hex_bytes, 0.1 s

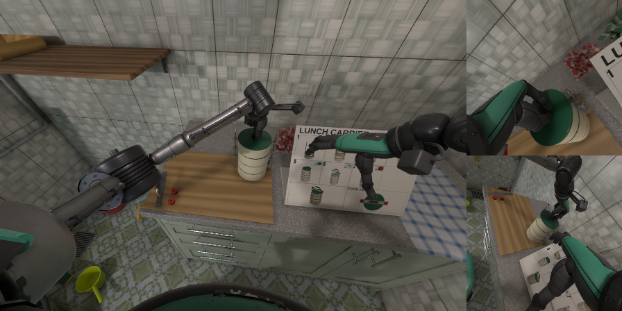R 249 324 262, 0 100 0, -57 0 82, 96, tips 15 -33 109, 21 126 110, 3 127 111, -13 127 108, -30 122 87. L 89 384 492, -1 100 3, -13 3 -99, 8, tips 14 -33 124, 22 -47 123, 6 -64 126, -10 -43 56, -22 -42 51. Base. Head 8 45. Camera 1506, 0 71 71, 100 0 0

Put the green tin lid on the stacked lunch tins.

800800800800800800000800800800800800800800800800800800800800800800800800800800800800E6E7FD80F8018008008007F97ED802800800800800800800800800800800800
